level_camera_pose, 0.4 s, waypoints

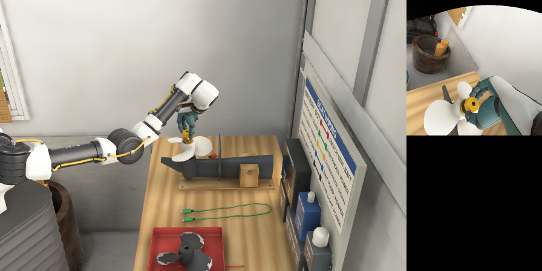R -65 816 1339, 0 100 0, -53 0 85, 30, tips 15 24 124, 24 69 125, 6 69 126, -10 43 56, -22 42 51. Base. Camera 1872, 0 53 85, 100 1 0
R484704585500600500447500585030t500500500i500500500m500500500r500500500l500500500 B500500500

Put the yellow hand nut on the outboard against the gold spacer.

R484706585500600500447500585015t503523494i498488497m500488496l501499501
